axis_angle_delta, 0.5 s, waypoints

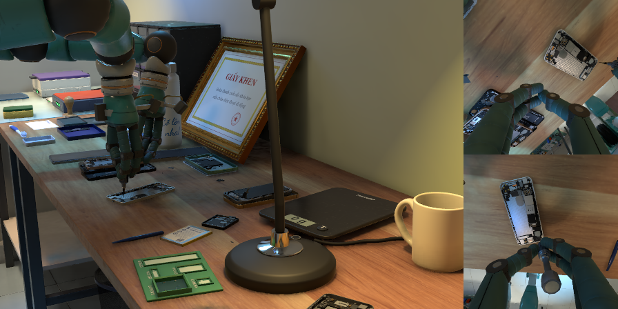R 502 -113 68, 0 -1 -100, 15 -99 1, 3, tips 0 -10 144, 12 8 146, -12 12 145. L 581 20 56, -28 -12 -95, -70 -65 29, 0, tips 0 4 145, 12 -4 146, -12 -5 146. Base. Camera 172 -1256 391, 43 87 -25, 90 -45 -2

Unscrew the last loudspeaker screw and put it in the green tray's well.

right position: -0.1 -0.1 -0.9; rotation: 0.15 0.13 -0.98 0.7; gripper: 0.0; thumb: 0.0 1.3 -0.6; index: 0.0 -0.4 -0.1; middle: 0.0 -1.6 -0.7
left position: 0.0 0.0 0.0; thumb: 0.0 -0.2 -0.1; index: 0.0 0.1 -0.1; middle: 0.0 0.1 0.0
base: 0.0 0.0 0.0
